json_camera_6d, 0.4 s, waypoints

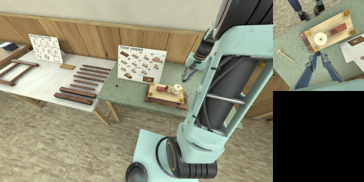R 345 -85 646, 1 56 83, -91 -33 24, 17. Base. Camera 693, 0 -57 -82
{"arm": {"position": [0.345, -0.085, 0.646], "rotation": [-0.406, 0.760, -0.507, -0.914, -0.331, 0.236], "gripper": 0.017}, "base": [0.000, 0.000, 0.000]}

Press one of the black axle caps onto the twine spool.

{"arm": {"position": [0.305, -0.064, 0.616], "rotation": [-0.397, 0.755, -0.521, -0.918, -0.325, 0.229], "gripper": 0.000}, "base": [0.000, 0.000, 0.000]}
